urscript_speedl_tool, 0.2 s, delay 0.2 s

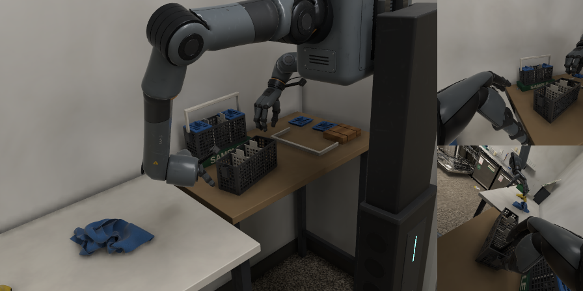R 125 584 1387, -7 99 -8, -73 -10 -68, 37, tips 17 20 123, 26 74 125, 6 73 124, -13 41 65. L -113 563 1046, 33 76 56, 58 31 -76, 96, tips 17 13 122, 29 -106 123, 6 -107 125, -18 -107 121. Camera 741, -4 42 91, 100 10 0

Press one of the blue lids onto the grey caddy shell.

speedl(in_tool([-0.095, -0.265, 0.008, 0.08, -0.08, 1.24]), a=5) # right
rq_move(154) # right
set_thumb([0.000, 0.000, 0.000]) # right
set_index([0.000, 0.000, 0.000]) # right
set_middle([0.000, 0.000, 0.000]) # right
set_ring([0.000, 0.000, 0.000]) # right
speedl(in_tool([0.000, 0.001, 0.000, 0.00, 0.00, 0.00]), a=5) # left
rq_move(0) # left
set_thumb([0.000, 0.000, 0.000]) # left
set_index([0.000, 0.000, 0.000]) # left
set_middle([0.000, 0.000, 0.000]) # left
set_ring([0.000, 0.000, 0.000]) # left
